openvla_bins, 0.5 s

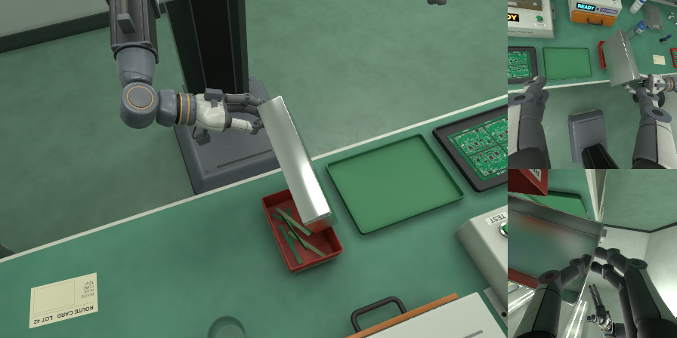R 26 -106 752, 93 2 35, -24 -70 67, 0, tips 0 -8 145, 12 10 146, -12 3 145. L 238 -292 615, -12 90 42, -96 1 -28, 126, tips 0 75 145, 12 -74 147, -12 -74 147. Camera 1614, -2 -50 -87

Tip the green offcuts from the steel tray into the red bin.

127 129 129 131 138 120 0 128 128 128 128 127 127 128 128 129 128 128 128 128 128 128 255 128 128 128 128 128 128 128 128 128
